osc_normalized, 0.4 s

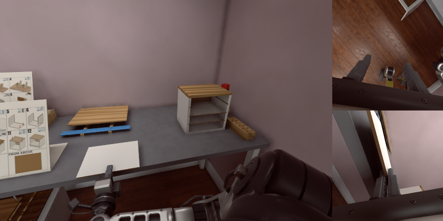R 518 -254 795, 78 -63 -2, 2 -1 100, 4. L 366 239 1093, 30 0 -96, 0 -100 0, 70. Base. Head -52 25. Camera 97 -73 1242, 56 -71 -43, -79 -62 0

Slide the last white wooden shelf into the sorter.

[-0.025, -0.218, 0.332, -0.043, -0.027, -0.344, 0.99, 0.000, 0.000, 0.000, 0.000, 0.000, 0.000, -0.27, 0.000, 0.000, 0.000, 0.000, 0.000]
